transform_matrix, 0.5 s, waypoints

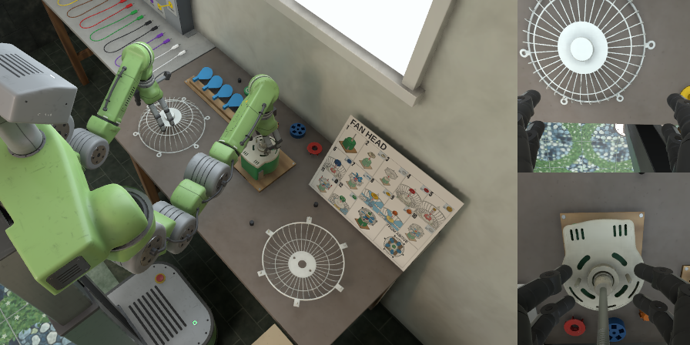R 628 2 142, 0 0 -100, -1 100 0, 64, tips 19 -40 147, 18 40 147, -18 40 147, -18 -41 146. L 421 323 167, 0 0 -100, 0 -100 0, 126, tips 18 74 147, 18 -74 147, -18 -74 147, -18 74 147. Base. Camera 33 -656 1350, 35 40 -84, 75 -66 0
right matrix: -1.000 -0.008 0.000 0.628 -0.008 1.000 0.004 0.002 0.000 0.004 -1.000 0.142; gripper: 0.064; thumb: 0.019 -0.040 0.147; index: 0.018 0.040 0.147; middle: -0.018 0.040 0.147; ring: -0.018 -0.041 0.146
left matrix: 1.000 0.000 -0.001 0.421 0.000 -1.000 0.000 0.323 -0.001 0.000 -1.000 0.167; gripper: 0.126; thumb: 0.018 0.074 0.147; index: 0.018 -0.074 0.147; middle: -0.018 -0.074 0.147; ring: -0.018 0.074 0.147
base: 0.000 0.000 0.000

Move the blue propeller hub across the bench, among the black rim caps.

right matrix: -1.000 -0.008 0.028 0.525 -0.008 1.000 0.001 -0.017 -0.028 0.001 -1.000 0.169; gripper: 0.063
left matrix: 1.000 0.000 0.000 0.420 0.000 -1.000 0.000 0.323 0.000 0.000 -1.000 0.167
